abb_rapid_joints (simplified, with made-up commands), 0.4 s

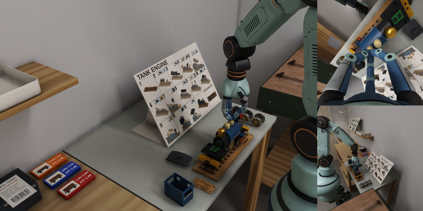R joints 45 -4 136 10 42 -44, 199 -208 153, 0 0 -100, 99 -14 0, 0, tips 0 -6 147, 7 5 147, -6 5 148. Torso joints 243. Base. Camera 191 708 744, 24 -82 -52, -96 -26 -3
MoveAbsJ [45.3,-4.0,135.8,9.9,42.3,-44.1], v10, fine, tool0;
g_MoveTo 0.0;
Set_thumb [0.0,-5.8,147.3];
Set_index [7.0,4.7,147.3];
Set_middle [-6.3,5.0,147.6];
Set_torso [243.0];
Set_base [0.0,0.0,0.0];

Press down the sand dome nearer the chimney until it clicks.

MoveAbsJ [45.2,-3.1,136.3,10.2,41.0,-44.3], v10, fine, tool0;
Set_thumb [0.0,1.3,143.3];
Set_index [-1.0,-0.3,142.3];
Set_middle [1.7,0.0,142.5];
Set_base [0.1,0.0,0.0];
